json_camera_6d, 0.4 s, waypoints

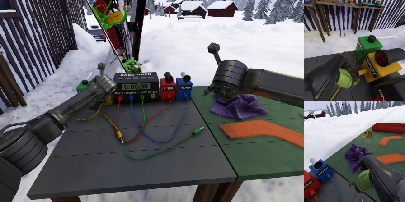R 239 -37 579, -25 31 92, 93 -19 32, 19, tips 15 23 124, 15 70 125, 7 44 74, -10 40 66, -21 39 60. L -249 6 717, 12 28 95, 98 -21 -6, 5, tips 15 -32 124, 16 -61 125, 6 -43 70, -10 -42 61, -21 -39 55. Base. Camera 1219, 0 -84 -54
{"right": {"position": [0.239, -0.037, 0.579], "rotation": [-0.272, -0.931, 0.243, 0.929, -0.188, 0.318], "gripper": 0.019, "thumb": [0.015, 0.023, 0.124], "index": [0.015, 0.070, 0.125], "middle": [0.007, 0.044, 0.074], "ring": [-0.010, 0.040, 0.066], "little": [-0.021, 0.039, 0.060]}, "left": {"position": [-0.249, 0.006, 0.717], "rotation": [-0.182, -0.938, 0.295, 0.976, -0.209, -0.064], "gripper": 0.005, "thumb": [0.015, -0.032, 0.124], "index": [0.016, -0.061, 0.125], "middle": [0.006, -0.043, 0.070], "ring": [-0.010, -0.042, 0.061], "little": [-0.021, -0.039, 0.055]}, "base": [0.000, 0.000, 0.000]}

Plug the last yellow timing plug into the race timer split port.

{"right": {"position": [0.239, -0.037, 0.579], "rotation": [-0.273, -0.931, 0.243, 0.929, -0.189, 0.318], "gripper": 0.019, "thumb": [0.015, 0.023, 0.124], "index": [0.015, 0.070, 0.125], "middle": [0.007, 0.044, 0.073], "ring": [-0.010, 0.040, 0.066], "little": [-0.021, 0.039, 0.060]}, "left": {"position": [-0.250, -0.002, 0.701], "rotation": [-0.092, -0.947, 0.308, 0.979, -0.142, -0.145], "gripper": 0.019, "thumb": [0.015, -0.023, 0.124], "index": [0.015, -0.070, 0.125], "middle": [0.006, -0.043, 0.074], "ring": [-0.010, -0.040, 0.066], "little": [-0.021, -0.039, 0.059]}, "base": [0.000, 0.000, 0.000]}
